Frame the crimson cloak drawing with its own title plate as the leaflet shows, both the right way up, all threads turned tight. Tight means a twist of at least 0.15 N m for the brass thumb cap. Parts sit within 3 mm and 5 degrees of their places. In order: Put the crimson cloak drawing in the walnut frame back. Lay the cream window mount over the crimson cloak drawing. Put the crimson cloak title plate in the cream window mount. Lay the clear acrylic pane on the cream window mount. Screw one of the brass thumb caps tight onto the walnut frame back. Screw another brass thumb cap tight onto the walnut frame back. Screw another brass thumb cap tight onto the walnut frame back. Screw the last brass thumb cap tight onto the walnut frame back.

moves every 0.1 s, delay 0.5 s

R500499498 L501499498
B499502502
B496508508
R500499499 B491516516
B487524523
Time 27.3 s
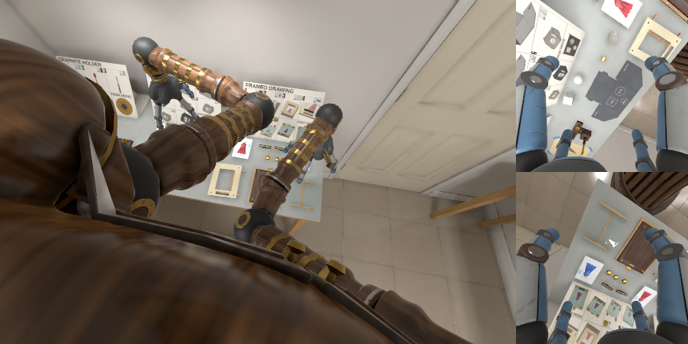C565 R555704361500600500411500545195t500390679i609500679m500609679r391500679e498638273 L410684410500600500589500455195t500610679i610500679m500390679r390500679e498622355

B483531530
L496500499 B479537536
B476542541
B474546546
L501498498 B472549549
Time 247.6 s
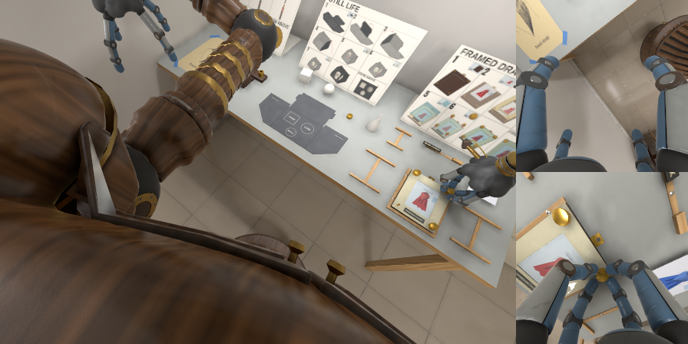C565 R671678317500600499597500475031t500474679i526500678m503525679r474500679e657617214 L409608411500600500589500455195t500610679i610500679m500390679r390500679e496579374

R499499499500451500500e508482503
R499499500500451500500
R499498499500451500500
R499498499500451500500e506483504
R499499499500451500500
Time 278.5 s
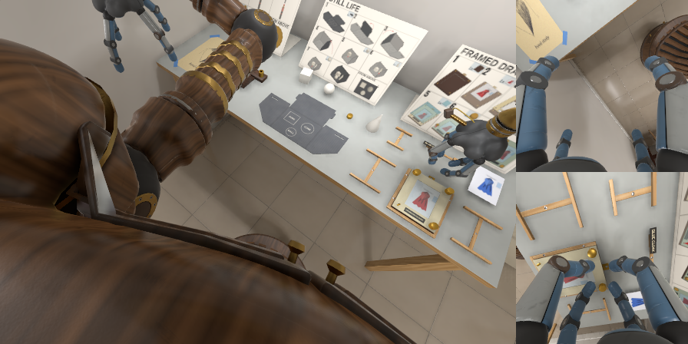C565 R654658340500600499600500505044t500468679i532500679m500532679r468500679e663600237 L409608411500600500589500455195t500610679i610500679m500390679r390500679e496579373

R474499531501456500500e490489535
R474499530501456500500e488490536
R473499530501456500500e486491536
R474498531501456500500e484490537
R474499531501456500500e482492537
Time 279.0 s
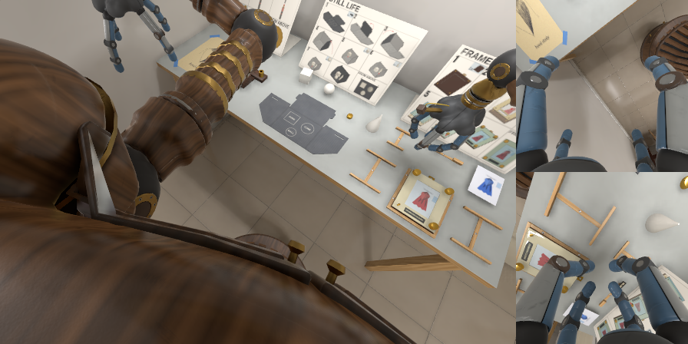C565 R639654357500600499563501578044t500468679i532500679m500532679r468500679e660591255 L409608411500600500589500455195t500610679i610500679m500390679r390500679e496579373

R474499531501456500500e481492535
R474499530501456500500e479491536
R474499530501457500500e477492535
R474499530501457500500e474500534
R475498530501456500500
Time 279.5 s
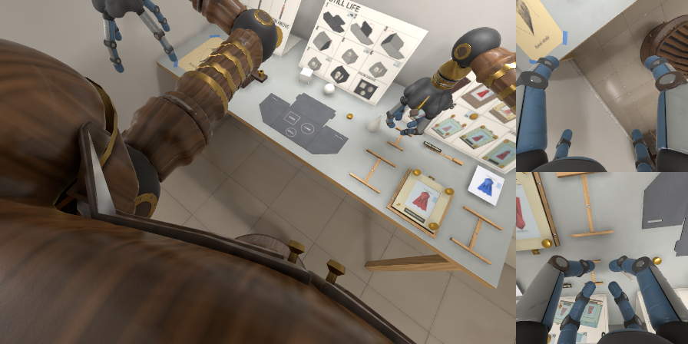C565 R625654375500600499483501599044t500468679i532500679m500532679r468500679e653585274 L409608411500600500589500455195t500610679i610500679m500390679r390500679e496579373

R474499530501456500500
R476499528501460500500
R479499524501464500500e473494527
R483502520501470499500e476496521
R487508515501477499500e479502516
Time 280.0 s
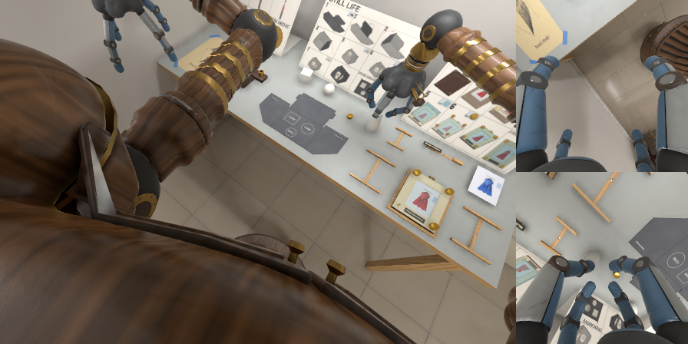C565 R611654392500600499415500553044t500468679i532500679m500532679r468500679e641582292 L409608410500600500589500455195t500610679i610500679m500390679r390500679e496579373

R492516508501486500500e485508510
R498520503501494500500e491509504
R500518500
R500511498501500500500
R500505498
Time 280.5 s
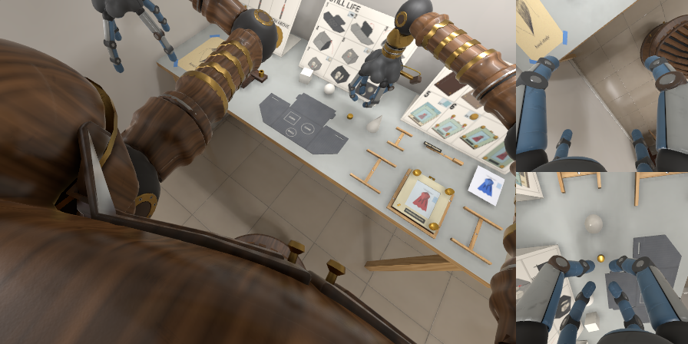C565 R600656405500600499400500492044t500468679i532500679m500532679r468500679e628580304 L409608410500600500589500455195t500610679i610500679m500390679r390500679e496579373

hold
hold
hold
hold
R501500498
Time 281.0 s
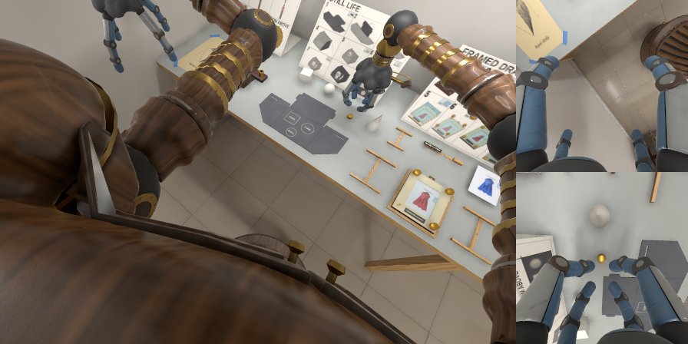C565 R599664406500600500401500486044t500468679i532500679m500532679r468500679e626584305 L409608410500600500589500455195t500610679i610500679m500390679r390500679e496579373

hold
R501499498
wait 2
R502505497
R503513496
R502524497
R501531498
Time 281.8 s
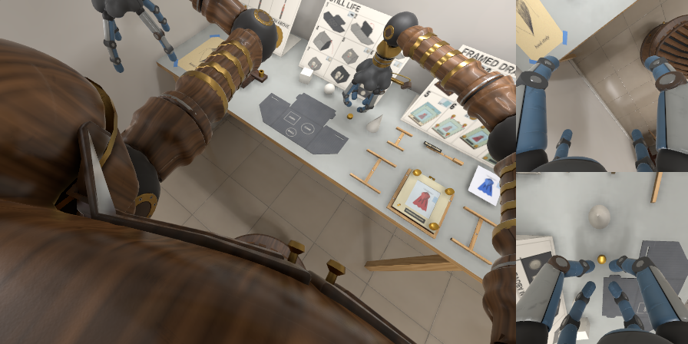C565 R599664406500600500401500486044t500468679i532500679m500532679r468500679e626584305 L409608410500600500589500455195t500610679i610500679m500390679r390500679e496579373

R500530498
R500524498
R500516499
R501509499e494502504
hold
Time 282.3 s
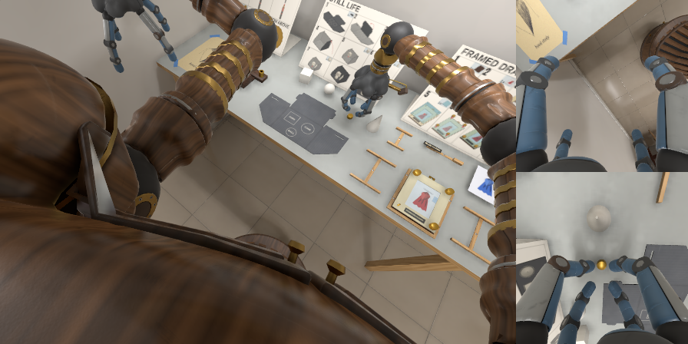C565 R600674406500600500401500486044t500468679i532500679m500532679r468500679e624590304 L409608410500600500589500455195t500610679i610500679m500390679r390500679e496579373

hold
hold
hold
R500499498500499500500t500502500i497500500m500497500r503500500
R500499498500497500500t500505500i494500500m500495500r505500500
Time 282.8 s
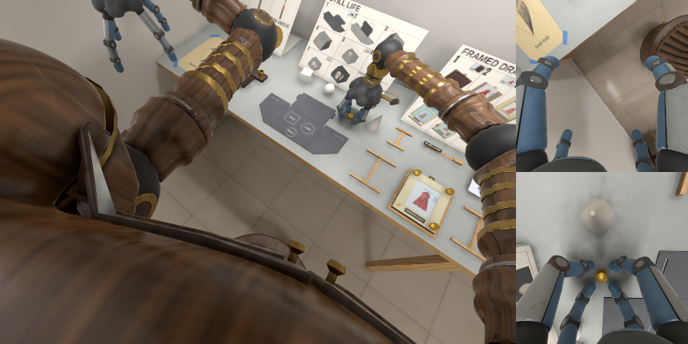C565 R600682406500600500401500486044t500468679i532500679m500532679r468500679e623593305 L409608410500600500589500455195t500610679i610500679m500390679r390500679e496579373

R500499499500497500500
R500499499500498500500t500505500i494500500m500495500r505500500
R500499498501498500500t500505500i494500499m500495500r505500500
R500499498501498500500t500505500i494500499m500495500r505500500
R500499498500498500500t500505500i494500500m500495500r505500500
Rt500505500i495500500m500495500r505500500
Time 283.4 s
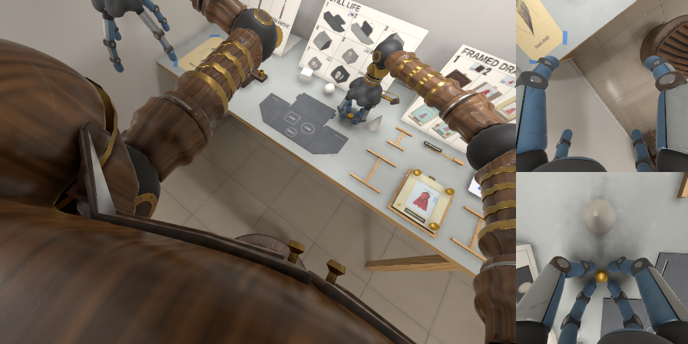C565 R600682406500600500401500483036t500472679i527500679m500528679r472500679e623593305 L409608410500600500589500455195t500610679i610500679m500390679r390500679e496579373

Rt500505500i495500500m500495500r506500500
Rt500499500i499500500m500494500r501500500
Rt500504497i493500496m500493496r508500496
Rt500509495i486500492m500487492r514500492
R501500499t500513493i481501489m500483489r519500489
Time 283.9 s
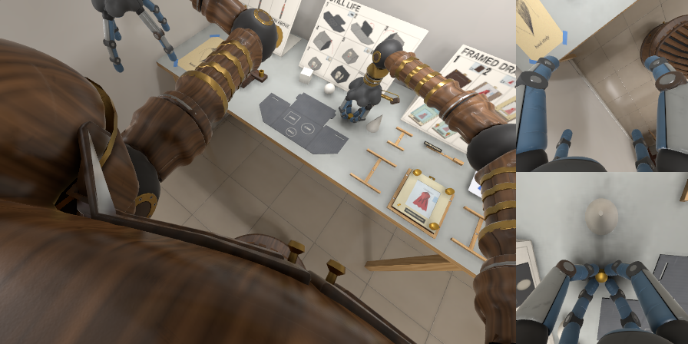C565 R600682405500600500402500480022t500479679i520500679m500521679r478500680e623593304 L409608410500600500589500455195t500610679i610500679m500390679r390500679e496579373

hold
hold
R500492498
R500483498
R501470499
R501460498
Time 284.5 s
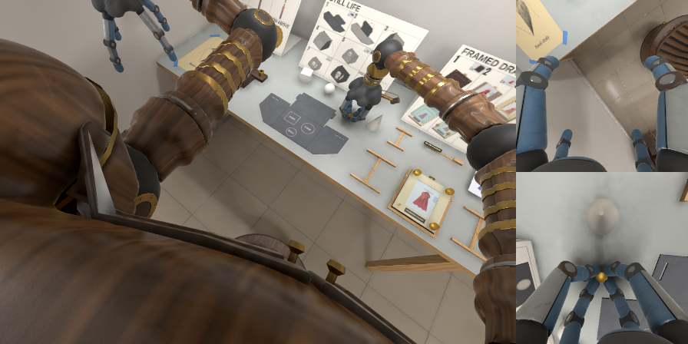C565 R600682406500600500402500480018t500481678i518500679m500519679r480500679e623593305 L409608410500600500589500455195t500610679i610500679m500390679r390500679e496579373

R500456497e505479501
R501459494500498501500e506478502
R503469487499494500500
R506479477499491500500
R508489465500485501500
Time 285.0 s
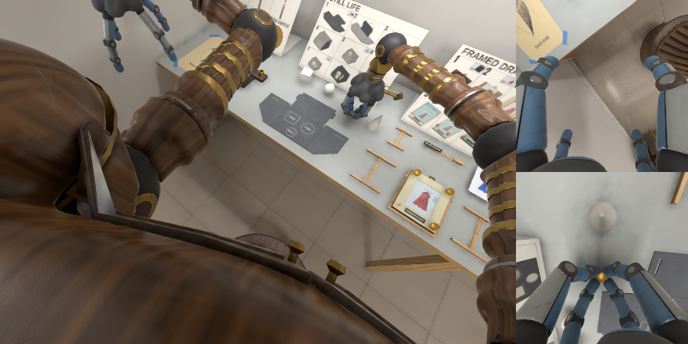C565 R600671405500600501402501480018t500481678i518500679m500519678r480500679e626588304 L409608410500600500589500455195t500610679i610500679m500390679r390500679e496579373

R511496454500481501500
R513500447499478500500e533503462
R513500445499477500500e531501461
R512499445499476501500e529501459
R512500445498476501500e526503458
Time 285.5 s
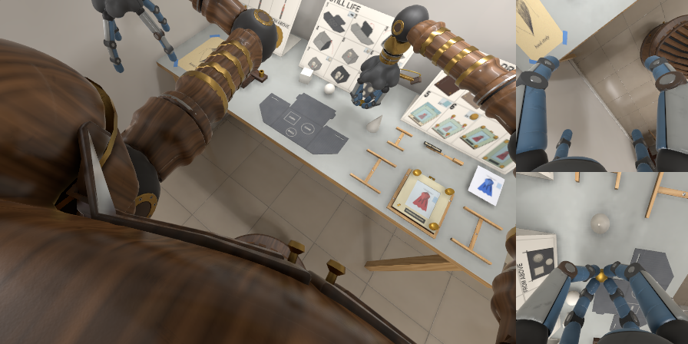C565 R602656398501600501405501470018t500481678i518500679m500519678r480500679e637581296 L409608410500600500589500455195t500610679i610500679m500390679r390500679e497579373

R512501446498477501500e523502458
R512503446499477501500i483499490m501484491r518499490e521501457
R512506446499476500500e519501456
R512510446499476500500e516504455
R512512446498477501500e514503454
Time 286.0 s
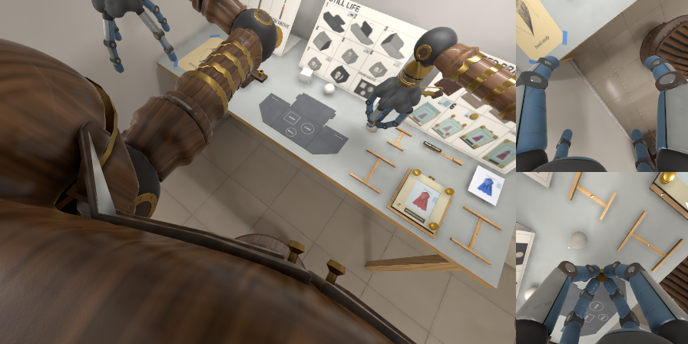C565 R608656370500600501426501433018t500481678i518500679m500519678r480500679e655581272 L409608410500600500589500455195t500610679i610500679m500390679r390500679e496579373

R512513446498478501500e512501453
R512513448499478500500e509501454
R511512450499478500500e507499455
R509511454499480500500e505497459
R508509461499483500500
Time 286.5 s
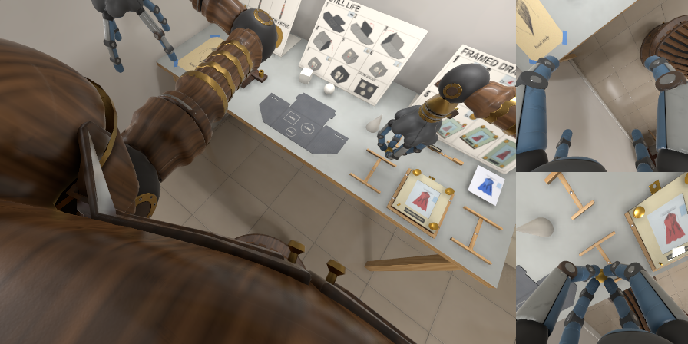C565 R615659341500600501463501407018t500481678i518499679m500518678r480500679e666582246 L409608411500600500589500455195t500610679i610500679m500390679r390500679e496579373

R507507469499487500500
R505505476500490500500
R503504483500493500500
R502502490499496500500
R500500495
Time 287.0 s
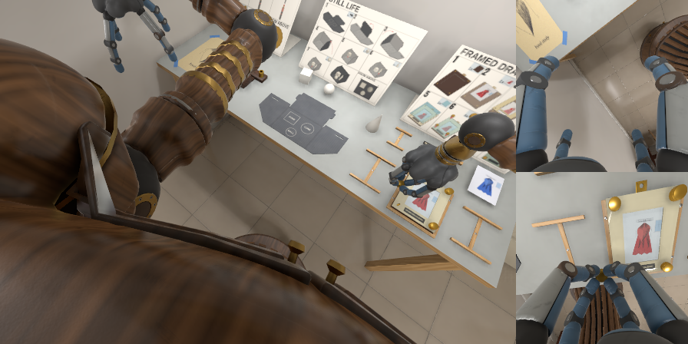C565 R621666315500600500502500400018t500481678i518499678m500518678r480500679e669581221 L409608411500600500589500455195t500610679i610500679m500390679r390500679e496579374

Ri483501490m500484491r519498489
hold
hold
hold
hold
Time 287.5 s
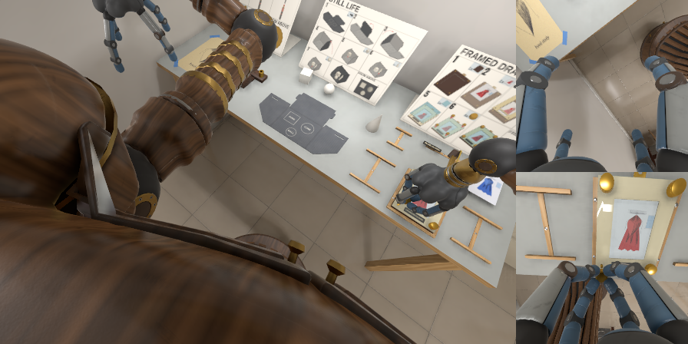C565 R624669305500600500517500401018t500481678i518499678m500518678r480500679e669580213 L409608411500600500589500455195t500610679i610500679m500390679r390500679e496579374

R498499500
hold
hold
hold
R499504500
R499509500
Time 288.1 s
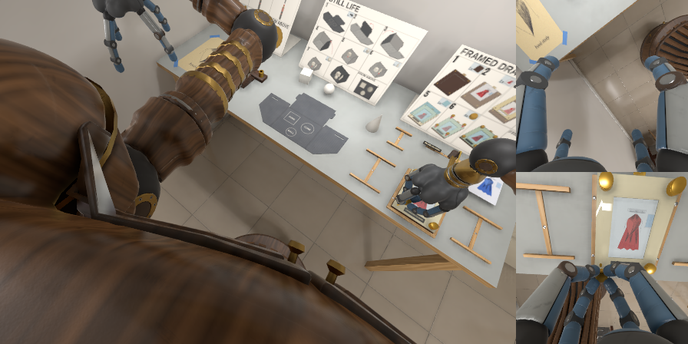C565 R624669305500600500517500401018t500481678i518499678m500518678r480499679e669580213 L409608411500600500589500455195t500610679i610500679m500390679r390500679e496579374

R499511500
R499510500501500500500
R500509500
R500507499
R499506499
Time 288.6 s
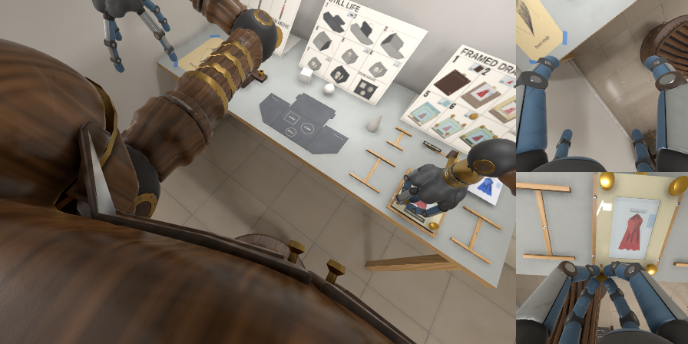C565 R623671305500600500517500401018t500481678i518499678m500518678r480499679e669581214 L409608411500600500589500455195t500610679i610500679m500390679r390500679e496579374

R499504499
R499503500
R499503500
R499502499
hold
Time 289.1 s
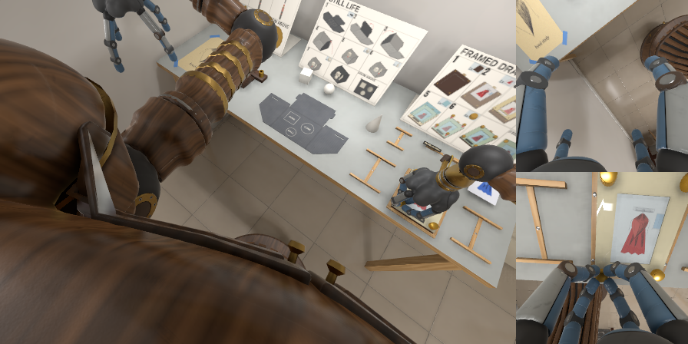C565 R623676305500600500517500401018t500481678i518499678m500518678r480499679e669584213 L409608411500600500589500455195t500610679i610500679m500390679r390500679e496579374

hold
R499500499500520500500
R498500499500541500500
R498500499500549500500
R498500499500549500500
R498500499500549500500
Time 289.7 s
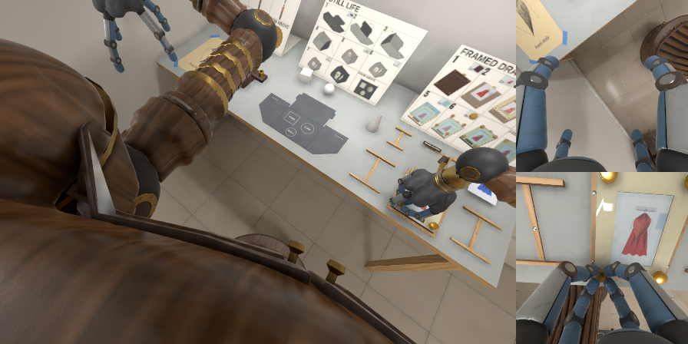C565 R623677305500600500517500401018t500481678i518499678m500519678r480499679e669585213 L409608411500600500589500455195t500610679i610500679m500390679r390500679e496579374

R498500500500549500500
R499500500500550500500
R499500500500551500500
R499500500500551500500
R499500500500552500500
